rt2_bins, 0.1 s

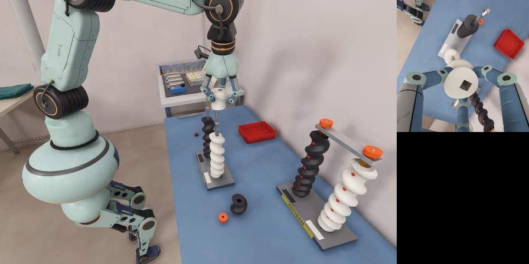R 413 -348 388, 13 23 -96, 95 -29 6, 38, tips 0 -25 146, 22 13 146, -26 15 146. Base. Camera 78 -774 619, 41 72 -56, 84 -53 -7

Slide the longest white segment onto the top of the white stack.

0 126 129 125 129 125 128 214 128 128 128 128 128 128 128 128 128 128 128 128
